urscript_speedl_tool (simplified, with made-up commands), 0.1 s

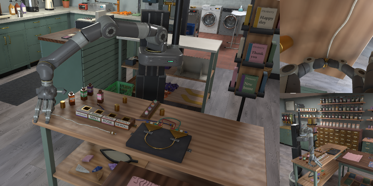R -486 739 1247, 0 99 -10, -2 -10 -99, 6, tips 0 -17 158, 30 121 161, 0 13 160, -30 124 157. Base. Camera 746, 2 42 91, 100 -5 0

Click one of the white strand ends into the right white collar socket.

speedl(in_tool([0.001, -0.004, -0.041, 0.00, 0.00, 0.00]), a=5)
rq_move(255)
set_thumb([0.000, 0.017, 0.003])
set_index([0.000, 0.000, 0.000])
set_middle([0.000, -0.023, -0.008])
set_ring([0.000, -0.022, 0.012])
set_base([0.000, 0.000, 0.00])
